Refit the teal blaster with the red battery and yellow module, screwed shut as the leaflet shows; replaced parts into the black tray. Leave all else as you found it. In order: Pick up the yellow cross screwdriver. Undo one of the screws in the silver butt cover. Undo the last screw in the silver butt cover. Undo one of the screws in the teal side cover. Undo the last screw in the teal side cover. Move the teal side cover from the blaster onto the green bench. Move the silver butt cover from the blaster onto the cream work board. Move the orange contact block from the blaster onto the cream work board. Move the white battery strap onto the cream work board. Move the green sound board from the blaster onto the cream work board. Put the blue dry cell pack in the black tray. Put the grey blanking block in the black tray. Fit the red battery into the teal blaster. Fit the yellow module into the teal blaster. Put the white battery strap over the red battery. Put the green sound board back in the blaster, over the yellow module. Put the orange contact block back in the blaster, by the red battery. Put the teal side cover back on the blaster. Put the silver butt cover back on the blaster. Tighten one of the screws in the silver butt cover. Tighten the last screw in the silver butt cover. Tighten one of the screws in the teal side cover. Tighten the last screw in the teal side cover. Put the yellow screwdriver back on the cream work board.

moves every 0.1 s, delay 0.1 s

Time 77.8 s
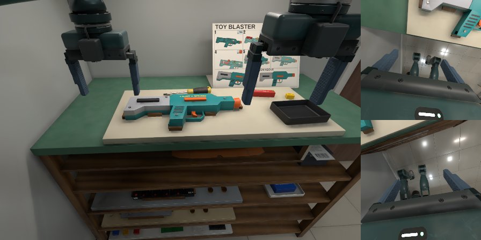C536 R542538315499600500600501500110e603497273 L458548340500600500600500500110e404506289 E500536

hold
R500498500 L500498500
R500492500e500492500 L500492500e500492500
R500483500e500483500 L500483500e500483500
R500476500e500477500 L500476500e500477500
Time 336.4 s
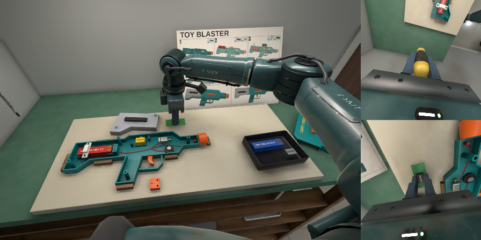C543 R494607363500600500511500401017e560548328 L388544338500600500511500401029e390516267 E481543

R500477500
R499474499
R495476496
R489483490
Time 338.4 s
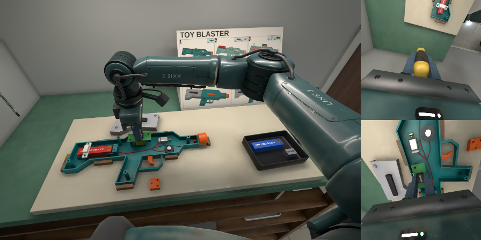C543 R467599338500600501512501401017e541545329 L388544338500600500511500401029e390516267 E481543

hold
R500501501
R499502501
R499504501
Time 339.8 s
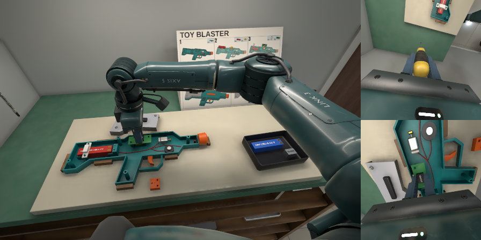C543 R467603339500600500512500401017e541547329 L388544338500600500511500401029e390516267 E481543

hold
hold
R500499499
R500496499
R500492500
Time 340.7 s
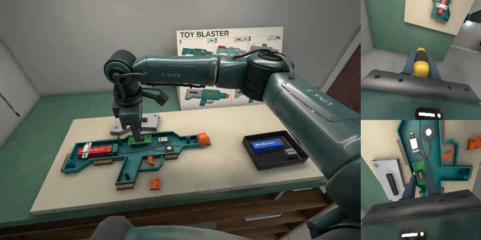C543 R467598338500600500512500401027e541545329 L388544338500600500511500401029e390516267 E481543

R508490480500475500500
R512495472500464500500
R515499467499456500500
R516501463499451500500
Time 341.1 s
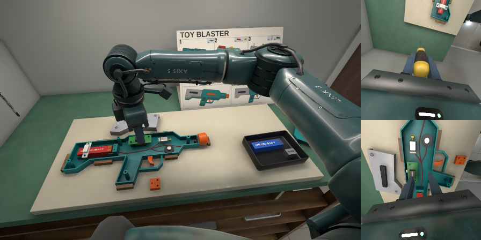C543 R470594331500600501545501411036e545543329 L388544338500600500511500401029e390516267 E481543

R517502462500451500500
R517502461500451500500
R516503464500453499500
R514504468500458499500
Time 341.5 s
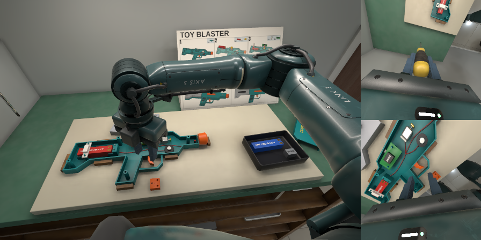C543 R478595313499600501595501470036e551544329 L388544338500600500511500401029e390516267 E481543

R510508477499469500500
R506512485499480500500
R503511493 L500500500
R501509497500497499500
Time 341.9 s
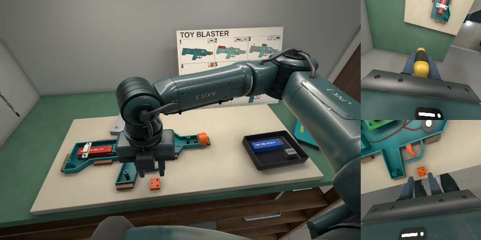C543 R481599304500600500599500510036e552546329 L388544338500600500511500401029e390516267 E481543

R500508499
R500508500
R500505500
R500502500
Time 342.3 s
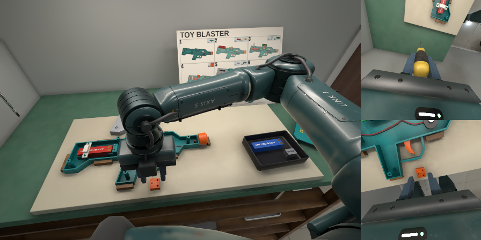C543 R482602304500600500599500511036e552547329 L388544338500600500511500401029e390516267 E481543

hold
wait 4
R500504500
R500509500500500501500
R500514501
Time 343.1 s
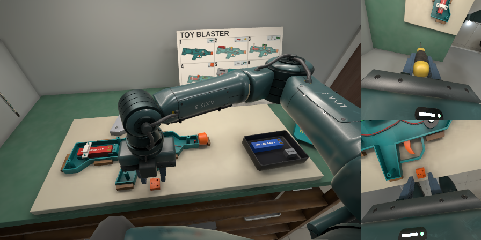C543 R481603304500600500599500511036e552548329 L388544338500600500511500401029e390516267 E481543

R500515501
R500512500
R500508500
hold
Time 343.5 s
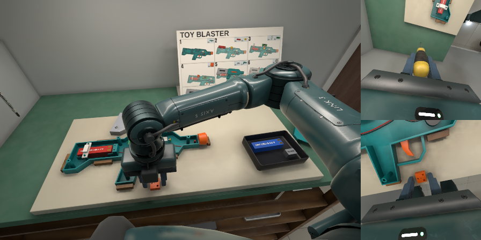C543 R482609304500600500599500511036e552551329 L388544338500600500511500401029e390516267 E481543

hold
R500500500500500500464
hold
hold
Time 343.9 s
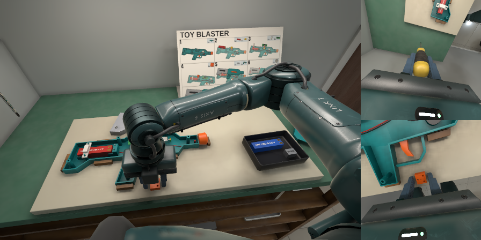C543 R482609304500600500599500511026e552551329 L388544338500600500511500401029e390516267 E481543

hold
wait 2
R500497500
R500493500
R500487500
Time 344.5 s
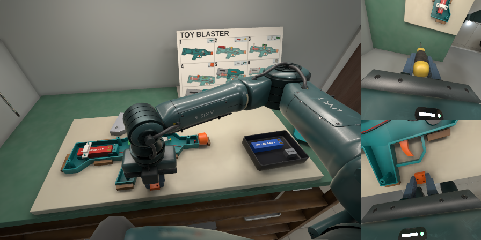C543 R482609304500600500599500511024e552551329 L388544338500600500511500401029e390516267 E481543

R500482500
R500475501
R499471501
R495474505
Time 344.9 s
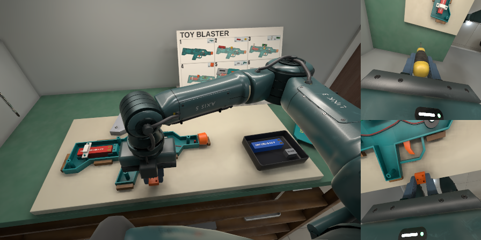C543 R481600304499600500599500511024e552546329 L388544338500600500511500401029e390516267 E481543

R487482510499500499500
R475491519
R464497527
R456501533
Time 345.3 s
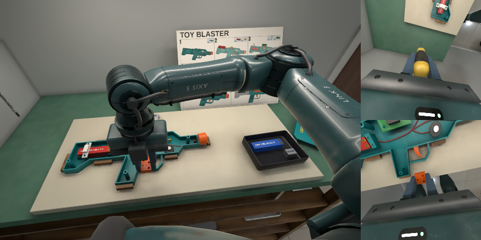C543 R474593310501600499599500511024e544543329 L388544338500600500511500401029e390516267 E481543

R452503537
R454504535
R459505532502499501500
R469510524
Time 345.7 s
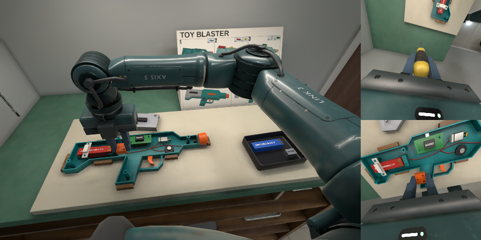C543 R455594324501600498599499511024e527543326 L388544338500600500511500401029e390516267 E481543

R480514516
R491513507
R497508503
hold
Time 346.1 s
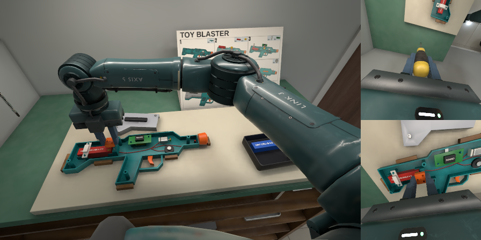C543 R448598330500600500599500512024e522544324 L388544338500600500511500401029e390516267 E481543

hold
hold
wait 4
R501502499
R501504499
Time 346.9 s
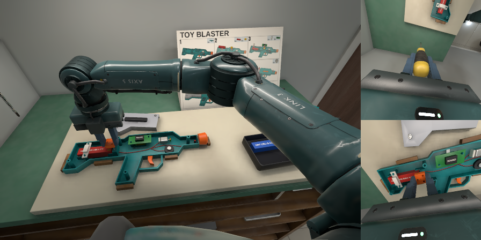C543 R448599330500600500599500512024e522545324 L388544338500600500511500401029e390516267 E481543

R500505499
R500505499
R500506500
R500507500
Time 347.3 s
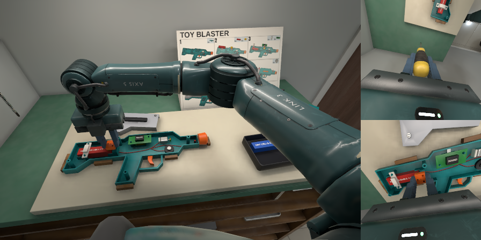C543 R448601330500600500599500512024e522546324 L388544338500600500511500401029e390516267 E481543

R500506500
R500504500500501500500
hold
hold
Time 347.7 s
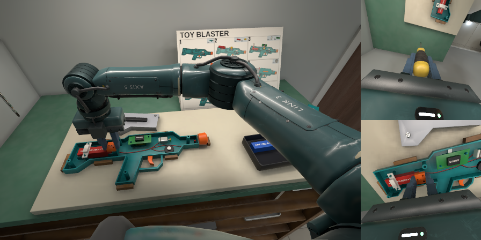C543 R448603330500600500599500511024e522547324 L388544338500600500511500401029e390516267 E481543

R500505500
R500506500
R500508500
R500510500
R500511500
R500511500
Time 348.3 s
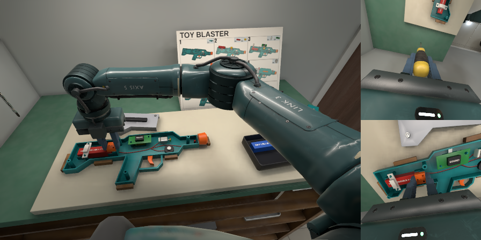C543 R448603330500600500599500511024e522547324 L388544338500600500511500401029e390516267 E481543

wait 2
R500509500
R500507500
R500504500
R500501500
R500499500
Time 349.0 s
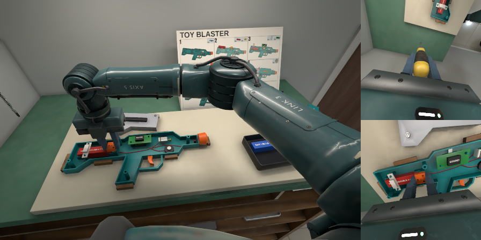C543 R448603330500600500599500511024e522547324 L388544338500600500511500401029e390516267 E481543

R500497500
hold
R500497500
hold
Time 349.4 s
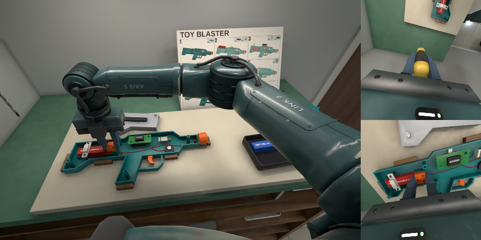C543 R448602330500600500599500511024e523547324 L388544338500600500511500401029e390516267 E481543

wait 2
R500500500
R500502500500500499510
R500502500500500499509
hold
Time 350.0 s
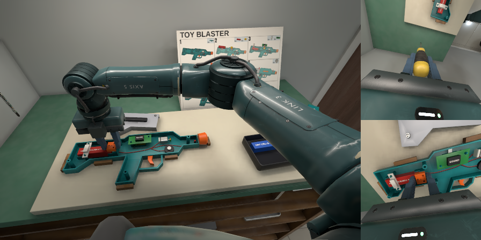C543 R448603330500600500599500511033e522547324 L388544338500600500511500401029e390516267 E481543

hold
hold
R500497500
R500493500
R500487500
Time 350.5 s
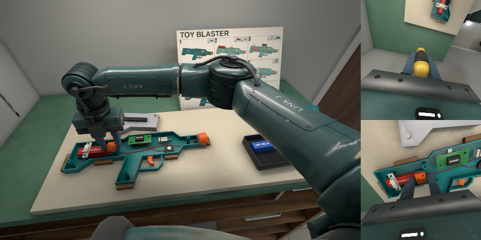C543 R448601330501600500599500511033e522546324 L388544338500600500511500401029e390516267 E481543

R502484500
R508484501
R516486503500502500500
R531489506500504500500
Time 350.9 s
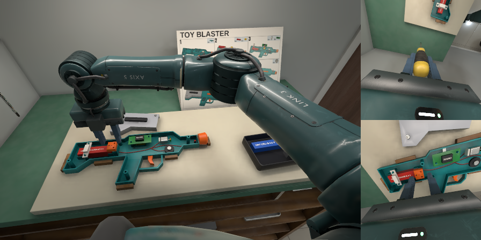C543 R451595330500600500599500510033e526543325 L388544338500600500511500401029e390516267 E481543

R544491508500505500500
R555493509499506500500
R559495510499507500500
R561497510500508500500
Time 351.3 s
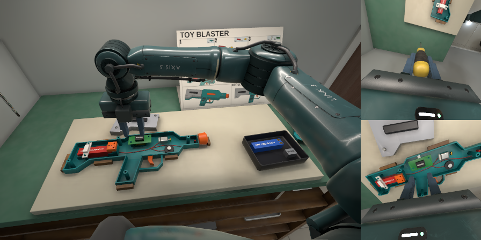C543 R472592334500600500600500502033e547542329 L388544338500600500511500401029e390516267 E481543

R561498510500508499500
R561499510499507499500
R562499511499507499500
R561500511500507500500
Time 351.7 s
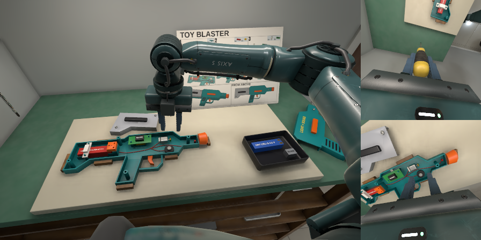C543 R498591338500600500600500491033e572542326 L388544338500600500511500401029e390516267 E481543

R560500510500507500500
R561501510500507499500e550497476
R561501510499507499500e547495473
R561500511500508499500
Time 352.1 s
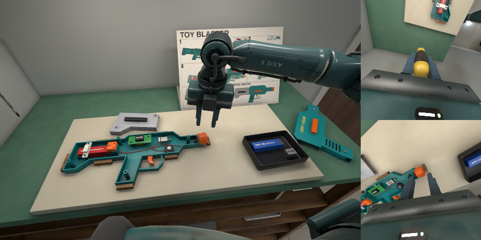C543 R524591342500600500598500480033e594541316 L388544338500600500511500401029e390516267 E481543

R560500511500508499500
R560500510500507499500
R561501510500507500500
R561501511500507500500
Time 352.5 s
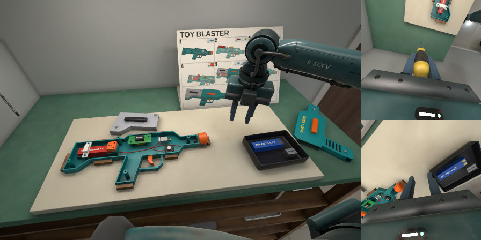C543 R546591346500600500596500471033e606541306 L388544338500600500511500401029e390516267 E481543

R561501511500507499500
R561501511500507499500
R561501510500507499500
R560502510500507499500
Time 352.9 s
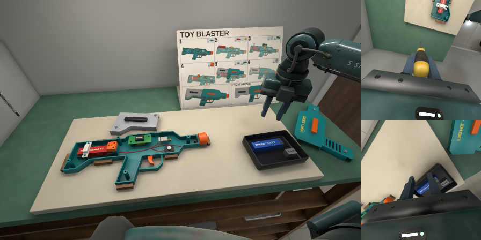C543 R575591351500600500592500460033e618541290 L388544338500600500511500401029e390516267 E481543

R561503511500508499500
R560504511500508500500
R560505510500507500500
R556507509500506499500
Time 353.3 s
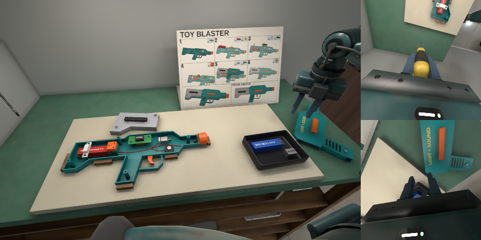C543 R601593355500600499587500450033e621541284 L388544338500600500511500401029e390516267 E481543

R550509509501506499500
R537511507501505499500
R523512504
R510512502500501500500
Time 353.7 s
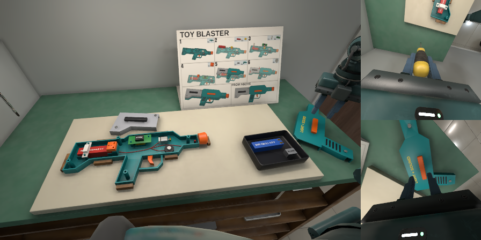C543 R617597358500600500583500445033e621541283 L388544338500600500511500401029e390516267 E481543

R503511501
R500510500
R499509500
hold
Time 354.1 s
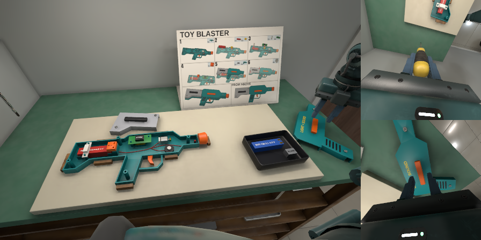C543 R618602358500600500583500444033e621541284 L388544338500600500511500401029e390516267 E481543

R500502500
R500500500
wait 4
R500504500
R500509501
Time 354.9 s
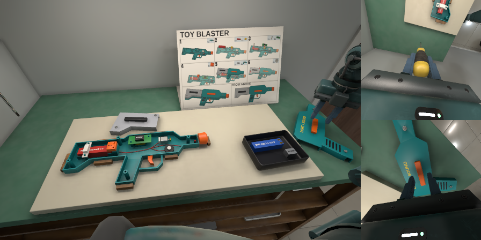C543 R618602358500600500583500444033e621541284 L388544338500600500511500401029e390516267 E481543

R500514501
R499516501
R499513500
R500508500
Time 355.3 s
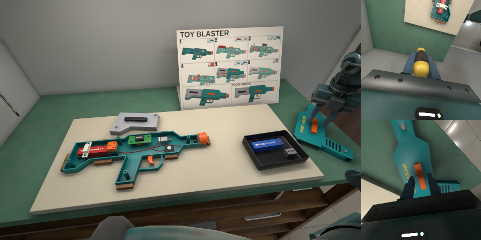C543 R618607358500600500583500444033e621542285 L388544338500600500511500401029e390516267 E481543

hold
R500501500
R500500500500500500467
hold
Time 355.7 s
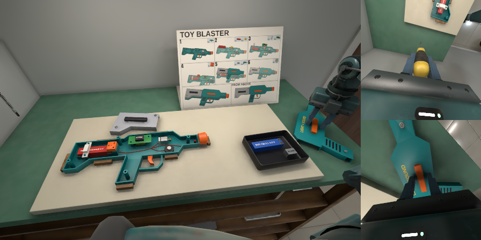C543 R618609358500600500583500444033e621542285 L388544338500600500511500401029e390516267 E481543

hold
hold
hold
hold
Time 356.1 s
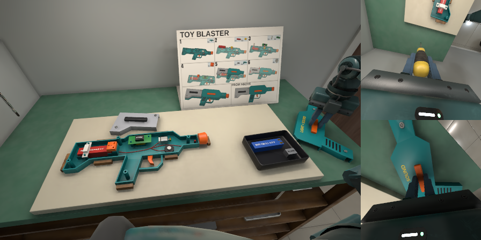C543 R618609358500600500583500444015e621542285 L388544338500600500511500401029e390516267 E481543

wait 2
R500497500
R500493500
R500486500
R500481500
R500472500
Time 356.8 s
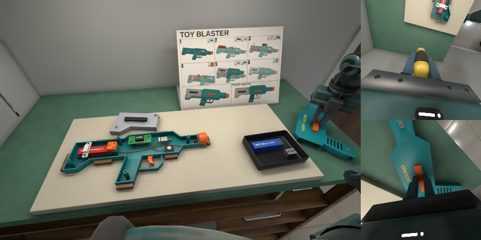C543 R618605358500600500583500444015e621542284 L388544338500600500511500401029e390516267 E481543

R500466500
R500470500
R499477500
R492482499500501499500
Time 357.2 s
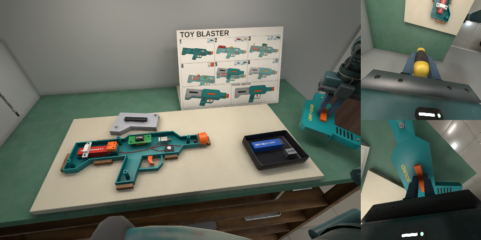C543 R618593358500600500583500444015e621541284 L388544338500600500511500401029e390516267 E481543

R483484498500503499500
R469487494500506500500
R455490491500508501500
R445493489500510501500
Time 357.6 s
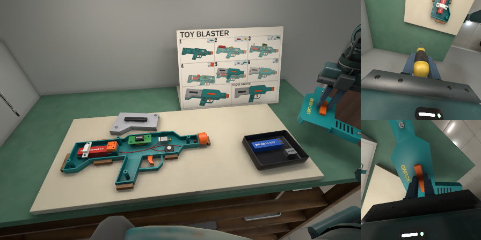C543 R608587357501600500580500439015e621540283 L388544338500600500511500401029e390516267 E481543

R441496489500511500500
R438498488500512500500
R438499488500512501500e492498516 Le500499500
R438500488500511501500e488497520
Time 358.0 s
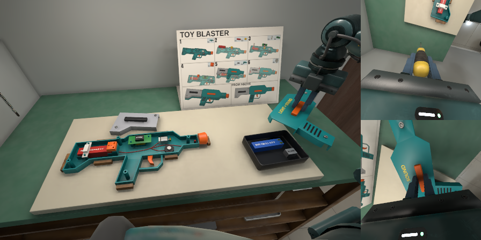C543 R584585352501600500569499427015e619540288 L388544338500600500511500401029e390516267 E481543

R438500488500511501500e486498524
R438501487499511501500e481499527
R438501488500512501500
R439501488500512500500
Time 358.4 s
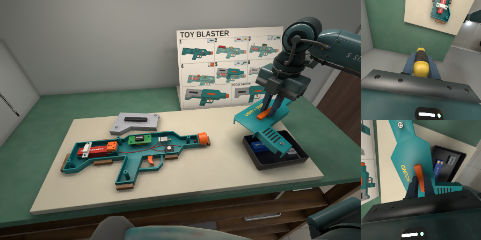C543 R557585347500600500556500417015e612540300 L388544338500600500511500401029e390516267 E481543

R438501488500512500500
R438501488500511501500
R439501488500511501500
R439501488500512501500e458497530
